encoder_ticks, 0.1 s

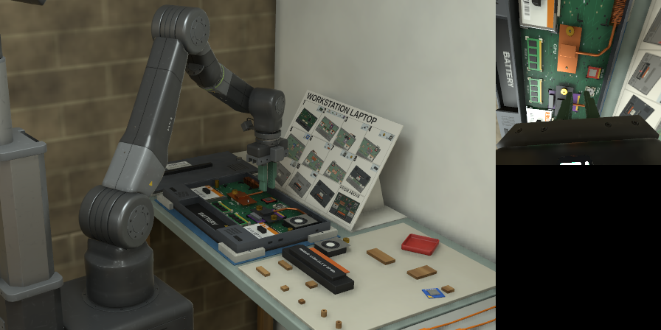R joints -22 41 79 -1 60 106, 578 136 84, 0 -1 -100, 99 11 0, 20. Torso joints 480. Base. Camera -621 -1327 827, 58 74 -34, 79 -61 1
1800,2516,2952,2042,2725,3252,20,480,0,0,2048

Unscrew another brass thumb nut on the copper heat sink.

1742,2526,2933,2051,2733,3482,20,480,0,0,2048
